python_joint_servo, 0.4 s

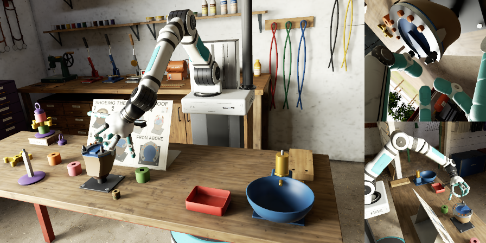R joints 3 38 89 -56 64 24, 658 -220 198, 1 -75 -66, 100 5 -5, 25, tips 0 -20 133, 113 -37 129, 12 16 133, -12 16 132, -112 -37 130. Torso joints 681. Base. Camera 1463 436 596, -87 -37 -33, -36 93 -9
arm.servo_j([0.054, 0.671, 1.553, -0.986, 1.114, 0.425])
arm.gripper.move(0.025)
arm.move_thumb(0.000, -0.020, 0.133)
arm.move_index(0.113, -0.037, 0.129)
arm.move_middle(0.012, 0.016, 0.133)
arm.move_ring(-0.012, 0.016, 0.132)
arm.move_little(-0.112, -0.037, 0.130)
torso.move(0.681)
base.move(0.000, 0.000, 0.000)

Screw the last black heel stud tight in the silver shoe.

arm.servo_j([0.193, 0.590, 1.462, -0.493, 1.053, -0.253])
arm.move_index(0.112, -0.036, 0.129)
arm.move_middle(0.012, 0.016, 0.132)
arm.move_little(-0.112, -0.036, 0.129)
